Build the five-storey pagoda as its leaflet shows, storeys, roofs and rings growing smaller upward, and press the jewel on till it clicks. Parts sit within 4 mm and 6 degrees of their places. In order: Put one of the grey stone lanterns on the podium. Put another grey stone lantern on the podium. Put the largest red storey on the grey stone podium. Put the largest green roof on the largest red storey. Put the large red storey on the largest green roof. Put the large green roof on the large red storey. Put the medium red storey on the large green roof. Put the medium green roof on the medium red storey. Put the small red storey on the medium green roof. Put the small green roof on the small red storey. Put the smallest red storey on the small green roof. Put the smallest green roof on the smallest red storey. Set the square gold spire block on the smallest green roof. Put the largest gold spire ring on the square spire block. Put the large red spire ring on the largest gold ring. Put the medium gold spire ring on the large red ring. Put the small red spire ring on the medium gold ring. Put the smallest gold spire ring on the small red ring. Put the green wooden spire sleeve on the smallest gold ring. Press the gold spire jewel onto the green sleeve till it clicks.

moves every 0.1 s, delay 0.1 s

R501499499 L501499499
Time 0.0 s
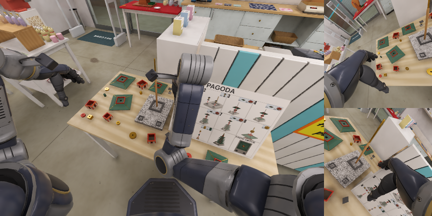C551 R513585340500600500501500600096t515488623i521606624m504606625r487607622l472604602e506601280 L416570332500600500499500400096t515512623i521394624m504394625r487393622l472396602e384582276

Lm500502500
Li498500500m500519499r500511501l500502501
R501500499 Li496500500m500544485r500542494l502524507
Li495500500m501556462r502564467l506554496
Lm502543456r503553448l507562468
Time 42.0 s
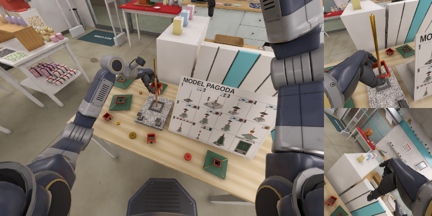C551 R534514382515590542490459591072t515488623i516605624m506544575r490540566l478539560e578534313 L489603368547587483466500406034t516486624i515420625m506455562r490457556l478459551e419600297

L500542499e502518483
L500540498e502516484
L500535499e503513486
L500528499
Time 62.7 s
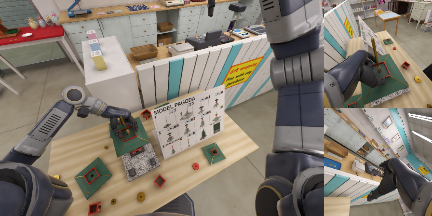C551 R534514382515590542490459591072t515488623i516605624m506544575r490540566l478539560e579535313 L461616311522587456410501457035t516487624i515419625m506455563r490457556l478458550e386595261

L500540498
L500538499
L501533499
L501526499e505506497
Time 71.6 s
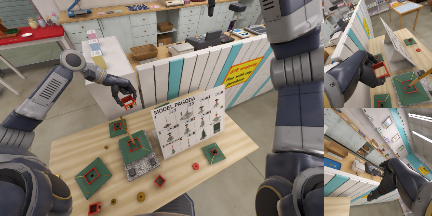C551 R534514382515590542490459591072t515488623i516605624m506544575r490540566l478539560e579535313 L460589339519594472416500446030t515485624i515425625m506455563r490458556l478458551e385572285

L508457468499505499500e496478503
L504465464499505500500
L501474462499504500500
L499483465500503500500
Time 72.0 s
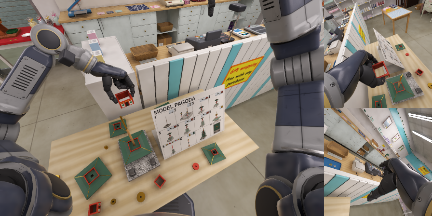C551 R534514382515590542490459591072t515488623i516605624m506544575r490540566l478539560e578534313 L463571324517594470412500452030t515485624i515425625m506455563r490458556l478458551e382565284

L497490470500503500500
L497496476e494501489
L498502482e495503489
L500511490499501500500e498510492
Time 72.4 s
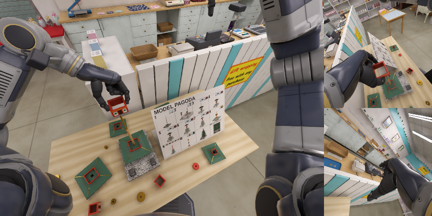C551 R534514382515590542490459591072t515488623i516605624m506544575r490540566l478539560e578534313 L461568313516594470411500455030t515485624i515425625m506455563r490458556l478458551e380565279

L500520496e501516494
L501528499e501520492
L501532500e501522489
L500537499e503525487
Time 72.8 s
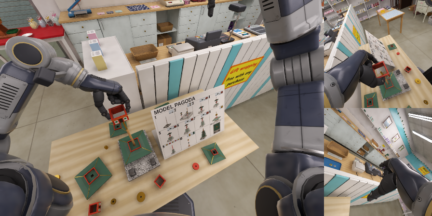C551 R534514382515590542490459591072t515488623i516605624m506544575r490540566l478539560e579535313 L461578311516594468410500456030t515485624i515425625m506455563r490458556l478458551e380574275

L500542499e504529484
L501544499e506530483
L501544499e507528482
L501543499t500485498r500499500e507525481
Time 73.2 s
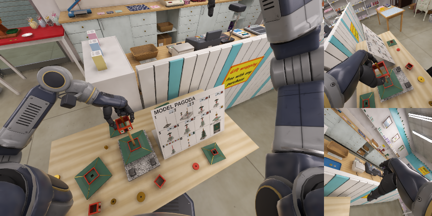C551 R534514382515590542490459591072t515488623i516605624m506544575r490540566l478539560e579535313 L461597311516593468410500456030t515485624i515425625m506455563r490458556l478458551e383586267

L500544499e508523481
L500544499e509522481
L500543499e510521483
L501541499e510518484
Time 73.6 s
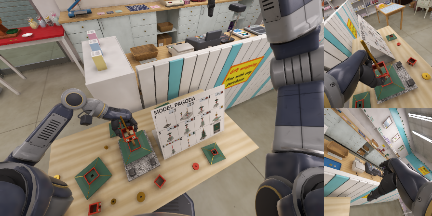C551 R534514382515590542490459591072t515488623i516605624m506544575r490540566l478539560e579535313 L461617311516593468410500456030t514485624i515425625m506455563r490457556l478458551e387597258

L501539499e509515486
L500533499e508512489
L500526499e506509492
L500518499
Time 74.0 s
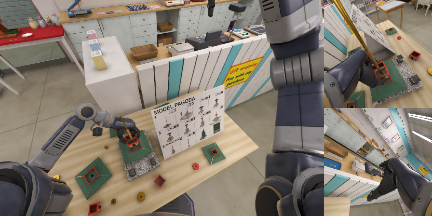C551 R534514382515590542490459591072t515488623i516605624m506544575r490540566l478539560e579535313 L461633311516594468410500456030t514485624i515425625m506455563r490457556l478458551e390602253

L500510499
L500504499
hold
hold
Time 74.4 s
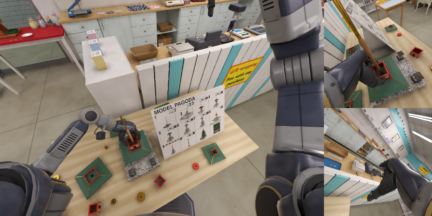C551 R534514382515590542490459591072t515488623i516605624m506544575r490540566l478539560e579535313 L461637311516594468410500456030t514485624i515425625m506455563r490457556l478458551e391603252

hold
L501501499497499497500
L501503500495499494500
L500504500496500495500
L500504499
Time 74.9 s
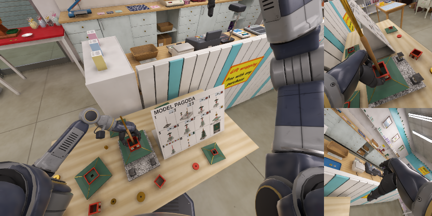C551 R534514382515590542490459591072t515488623i516605624m506544575r490540566l478539560e578535313 L462638311521591464411503455030t514485624i515425625m506455563r490457556l478458551e392604252

L500503500
L499501501
L500501501
L500503499502500501500
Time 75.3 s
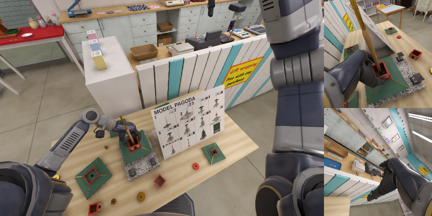C551 R534514382515590542490459591072t515488623i516605624m506544575r490540566l478539560e579535313 L461639312522591464411503455030t514485624i515425625m506455563r490457556l478458551e393605252

L501504497505499503500
L502504496507499504500
hold
hold
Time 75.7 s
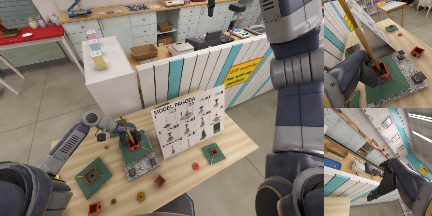C551 R534514382515590542490459591072t515488623i516605624m506544575r490540566l478539560e578535313 L462641311518594470411503455030t514485624i515425625m506455563r490457556l478458551e393605249

L500500499
hold
Lt501488499i502511499
Lt500496500i500504500
Lt500501500i500499500
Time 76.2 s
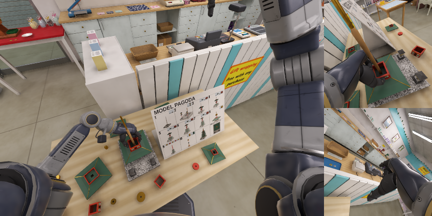C551 R534514382515590542490459591072t515488623i516605624m506544575r490540566l478539560e578535313 L462641311518594470411503455031t514486624i515424626m506455563r490457556l478458551e393605249

Lt500502500i500498500
Lt500504500i500497500
Lt500504500i500497500
Lt500511500i500488500m500501505r500501502l500502504
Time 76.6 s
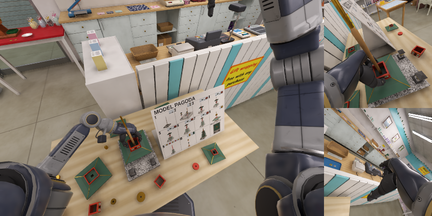C551 R534514382515590542490459591072t515488623i516605624m506544575r490540566l478539560e578535313 L462641311518594470411503455036t514489624i515421626m506455563r490457556l478458551e393605249

Lt501512500i500485500m500502507r500502506l500501503
Lm500502508r500501505l501502506
Lm500500506r500501503l500500503
L500498500m500499504r500500502l500500503
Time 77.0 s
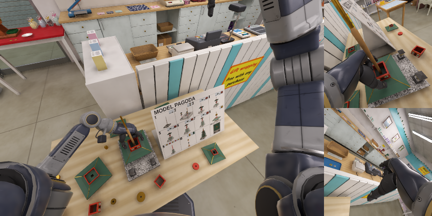C551 R534514382515590542490459591072t515488623i516605624m506544575r490540566l478539560e578535313 L462641311518594470411503455053t515500625i515407626m506457571r490459561l478460556e393605249

L499493501r500500502l500500502
L498487504r500500502
L499481511m500500501r500500502
L502479519r500500502l500500501
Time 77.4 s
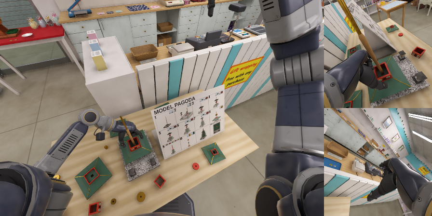C551 R534514382515590542490459591072t515488623i516605624m506544575r490540566l478539560e579535313 L461637313518594470411503455055t515501624i515406626m506456574r490459563l478460558e392604251

L506485530e497488537
L511493539r500500502e501488544
L515498544502500501500r500501501l501501501e508489546
L519501546503499501500e513490545
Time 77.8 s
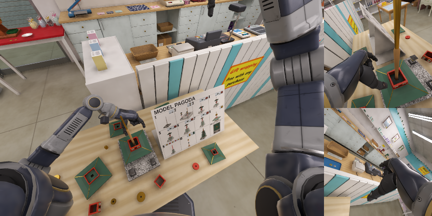C551 R534514382516590542490459591072t515488623i516605624m506544575r490540566l478539560e579535313 L465632330517594471411502455055t515501624i515406626m506456574r490459566l478460559e392599271

L521504545504498502500e516490542
L523507543505498503500e519491539
L526510541506498504500e522492536
L529512539507498504500e525493534
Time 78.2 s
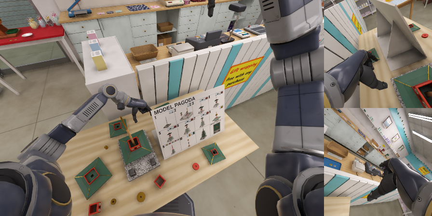C551 R534514382516590542490459591072t515488623i516605624m506544575r490540566l478539560e579535313 L475635350514596476412502453055t515501624i515406626m506456574r490460566l479461560e400594289

L532512536507497504500e527493531
L534512534507497504500e530492530
L536512532506497504500
L536511529506498504500
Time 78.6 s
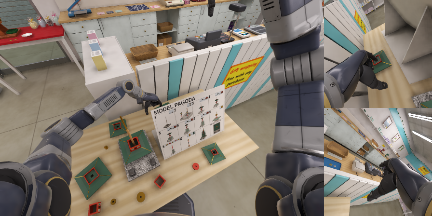C551 R534514382515590542490459591072t515488623i516605624m506544575r490540566l478539560e578535313 L490640366509598485413500450055t515501624i515406626m506456574r490460566l479461560e414590302

L534509525505498503500
L529508521504498502500
L521511515503499502500
L513513510
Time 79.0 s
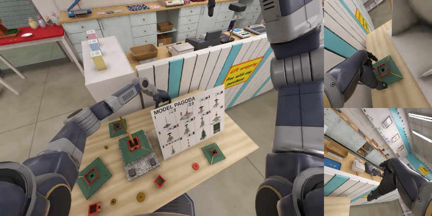C551 R534514382515590542490459591072t515488623i516605624m506544575r490540566l478539560e578534313 L503644376506599490414499448055t515501624i515406626m506456574r490460566l479461560e428588309

L505511504
L501508500
L499504499
L499501499501500500500
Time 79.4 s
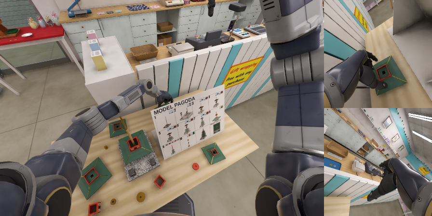C551 R534514382515590542490459591072t515488623i516605624m506544575r490540566l478539560e578534313 L504648377505599490414500448055t515501624i515406626m506456574r490460566l479461560e431589310

hold
hold
L500505498t500496500i500503500
L501511498t500495500i500504500
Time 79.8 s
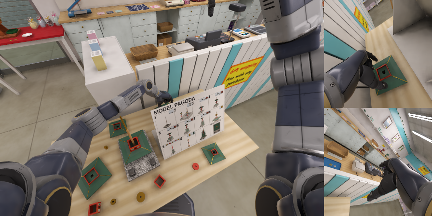C551 R534514382515590542490459591072t515488623i516605624m506544575r490540566l478539560e578535313 L504649378505599491414500448054t515501624i515407626m506456574r490460566l479461560e431589310

L501513498
L500512498t500495500i500504500
L499509498501500500500t500497500i500501500
L500505498t500493500i500506500m500500498r500500499l500500499
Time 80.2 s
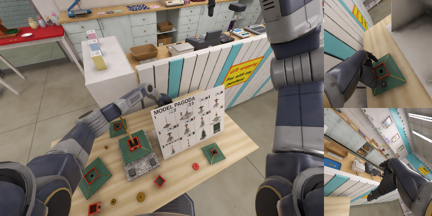C551 R534514382515590542490459591072t515488623i516605624m506544575r490540566l478539560e578535313 L505655377505599491414500448046t515495624i515411626m506456574r490460566l479461560e433592309

L500502499t500498500i500501500m501500500r499500500l500499500
Lt500493500i500507500m500500499r500500499l500500499
Lt500502500i500499500m500500501r500500501l500500501
hold
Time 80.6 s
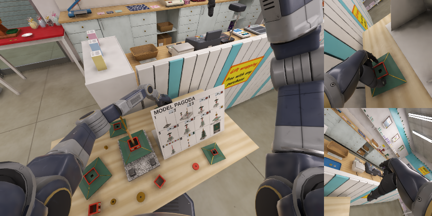C551 R534514382515590542490459591072t515488623i516605624m506544575r490540566l478539560e578535313 L505655377505599492414500448038t515490624i515416626m506456573r490460565l479461559e433592309

Lt500498500i500503500
Lt500489500i500510500
hold
Lt500489500i500511500
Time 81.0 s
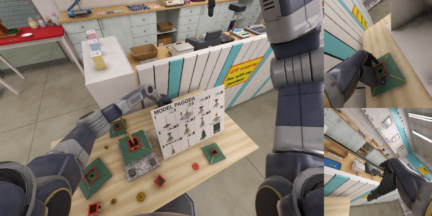C551 R534514382515590542490459591072t515488623i516605624m506544575r490540566l478539560e578535313 L505655377505599492414500448030t515484625i515422626m506456574r490460566l479461560e433592309

Lt500503500i500506500
Lt500500499i500504499
Lt500493498i501509498m500500498r500499498l500500498
Lt501485498i502512498m500500497r500500497l501500497
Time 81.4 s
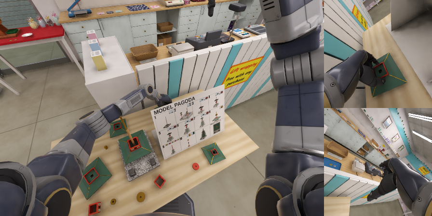C551 R534514382515590542490459591072t515488623i516605624m506544575r490540566l478539560e578535313 L505655377505600492414500448029t515485624i515426625m506456574r490460566l479461560e433592309

L499499498t501484498i502512498m500500497e500496502
L499495498t501483498i501514498m500500497r500500497l501499497
L498490499i501515497m500500497r500500497
L493484497m500500497r500500497l500500498
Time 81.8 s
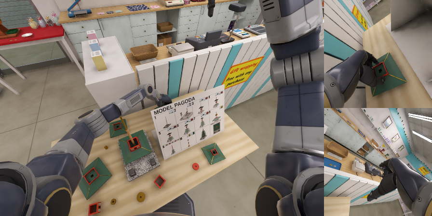C551 R534514382515590542490459591072t515488623i516605624m506544575r490540566l478539560e578535313 L504654377505599492414500448027t515483624i515425626m506456570r490460562l479460556e432591309

L485480495i502516497m500500497r500500497l500500498
L471483491
L459489487m500500497r500500497l500499498
L451493484500499500500e462506479
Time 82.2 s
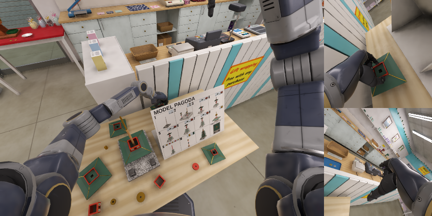C551 R534514382515590542490459591072t515488623i516605624m506544575r490540566l478539560e578535313 L492647374505600492414500448027t515483624i515425626m506456566r490460559l479460554e420592304

L449495482499498500500m500500497r500499498l500499498e462505476
L448496481499497500500e464506472
L448496480500496500500e467506469
L449495479499494500500m500499499r499499499l500499499e470506466
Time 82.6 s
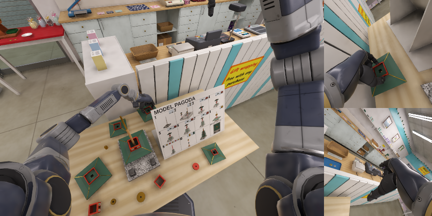C551 R534514382515590542490459591072t515488623i516605624m506544575r490540566l478539560e578534313 L470645366506600492417501444027t515483624i515425626m506456564r491459557l478459552e403594291

L450494478499494500500e474505465
L450493476499494500500e476504463
L451492474499493500500r500499499e479503461
L452493473500492500500e482503460
